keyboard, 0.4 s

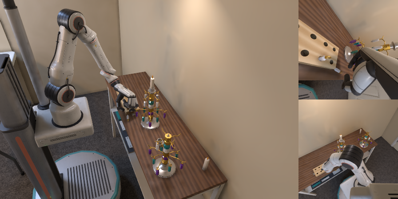R -123 882 1017, -5 86 -50, 99 -1 -10, 13, tips 24 42 155, 25 91 157, 9 62 105, -14 57 94, -30 56 84. Base. Camera 945, 2 60 80, 100 -3 0

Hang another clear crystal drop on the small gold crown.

> d5 f21 q3
